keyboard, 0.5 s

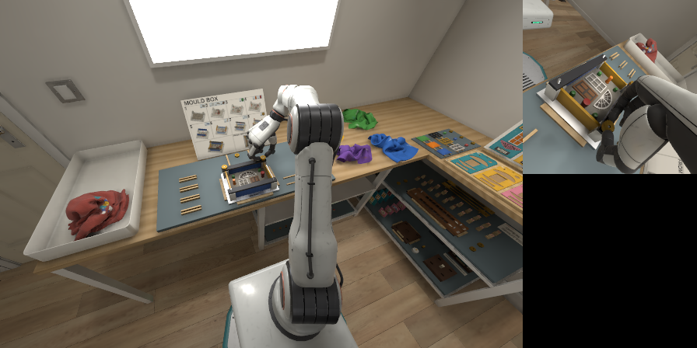R 5 585 640, -1 100 2, -86 0 -51, 10, tips 25 44 154, 25 89 156, 9 62 103, -14 57 92, -30 56 83. Base. Camera 669, 0 74 68, 100 0 0

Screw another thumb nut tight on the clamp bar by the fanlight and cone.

> a1 q1 thumb -1 1 1 index 0 -1 1 middle 0 0 -1 ring 1 0 0 little 0 -1 0
